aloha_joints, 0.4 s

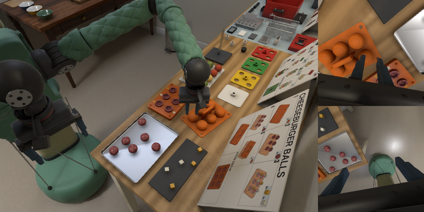R joints 116 22 -86 102 -64 98 -97, 637 77 1139, 0 0 -100, 0 -100 0, 110. L joints -36 111 37 107 106 -84 -15, 681 535 942, 0 0 -100, -69 -72 0, 27. Torso joints 490. Base. Camera 1010 108 1579, -52 41 -75, 65 76 -4
[-0.621, 1.937, 0.641, 1.873, 1.841, -1.471, -0.257, 0.25, 2.027, 0.385, -1.503, 1.782, -1.109, 1.705, -1.698, 1.00, 0.490, 0.000, 0.000, 0.000]

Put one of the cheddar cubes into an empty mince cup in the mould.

[-0.742, 2.135, 0.672, 1.737, 1.942, -1.359, 0.060, 0.25, 2.029, 0.384, -1.502, 1.781, -1.107, 1.706, -1.698, 1.00, 0.488, 0.000, 0.000, 0.000]
